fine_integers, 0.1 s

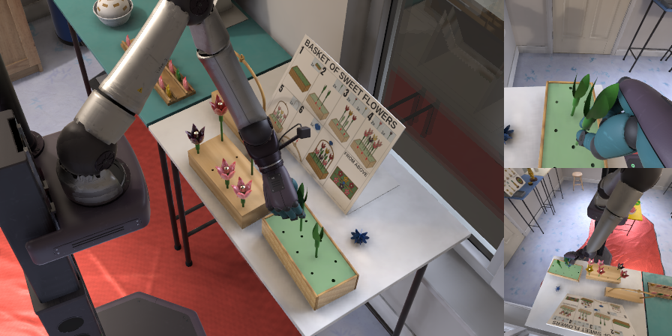R 492 -118 973, 39 -14 -91, -33 -94 0, 0, tips 14 38 124, 17 55 126, 7 44 68, -10 42 61, -21 40 55. Base. Camera 10 -904 2284, 26 57 -78, 91 -41 0
49235,-11784,97275,29568,-5042,6487,0,1448,3790,12403,1659,5510,12560,659,4382,6842,-961,4160,6056,-2103,4008,5500,0,0,0

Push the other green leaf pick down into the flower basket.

49766,-12223,96227,29549,-5094,6524,0,1443,4157,12305,1730,5176,12417,656,4379,6828,-969,4175,6026,-2065,4009,5499,-8,3,0
